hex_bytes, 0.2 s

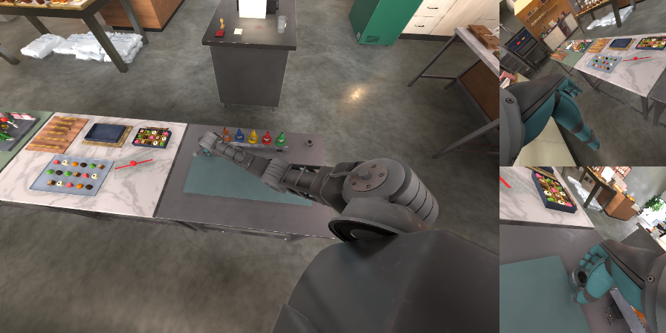R -248 798 527, 0 100 0, -55 0 83, 58, tips 14 10 124, 24 83 125, 6 83 125, -10 40 66. L -487 381 -119, 0 100 0, 86 0 -50, 96, tips 15 12 123, 21 -106 124, 4 -106 125, -13 -107 122. Base. Head -60 62. Camera 819, 0 88 47, 100 0 0

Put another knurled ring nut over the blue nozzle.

8027FE80E8007F57FC664800800800800800800800800800800800800800800800800800800000800800800800800800800800800800800800800800800800800
